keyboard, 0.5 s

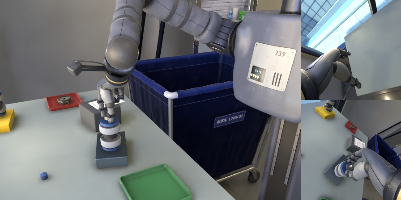R -120 322 655, 0 100 0, -41 0 91, 25, tips 14 26 125, 24 67 126, 6 66 125, -10 43 56, -22 42 51. L 219 236 212, 0 100 0, 85 0 52, 96, tips 15 12 123, 21 -106 124, 4 -106 125, -13 -107 122, -28 -104 102. Base. Camera 465, 0 39 92, 100 1 0

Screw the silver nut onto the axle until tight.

R> s1 q57 z2 thumb 0 -1 0 ring 0 -1 3 little 0 -1 3
